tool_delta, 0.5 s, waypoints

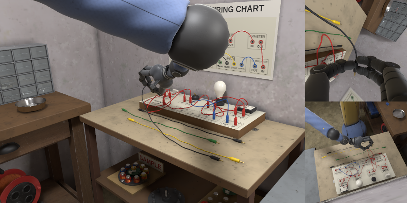R -37 317 1195, -49 43 75, -57 -81 9, 2, tips 0 -13 159, 15 10 160, -15 12 161. Base. Camera 496, -1 32 95, 100 4 0

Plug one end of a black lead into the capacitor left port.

R464464468471465565498t500516489i500487492m500485491 B500500500
